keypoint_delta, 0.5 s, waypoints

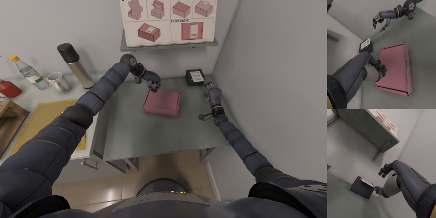R 266 552 551, -11 41 91, -5 -91 40, 36, tips 15 21 124, 23 72 125, 6 72 125, -10 40 66, -21 39 60. L -54 519 513, 0 100 0, -95 0 -32, 0, tips 15 -42 124, 24 -49 125, 6 -50 125, -10 -41 65, -22 -39 58. Base. Head -3 54. Camera 671, 0 81 59, 100 0 0

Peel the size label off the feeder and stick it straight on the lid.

R500500500500496503500504499t500500500i500499500m500499499r500500500l500500500 L500500500500501500500501500t500497499i499502499m500502499r500500495l501499496 B517500500 E499500
